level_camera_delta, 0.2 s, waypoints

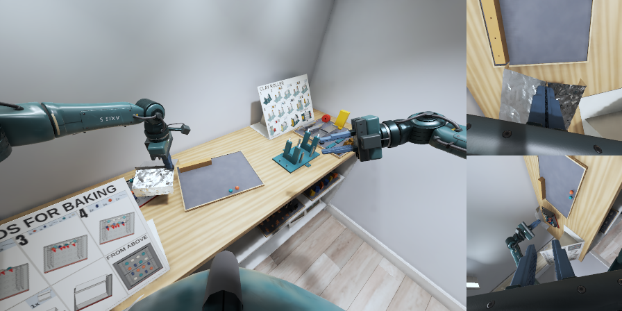R 266 296 385, -90 40 19, 29 85 -43, 24. L -233 424 438, 0 100 0, 10 0 -100, 1. Base. Camera 575, 0 65 76, 100 0 0

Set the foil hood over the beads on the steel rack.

R500500500 L467504501500481500499 B500500500
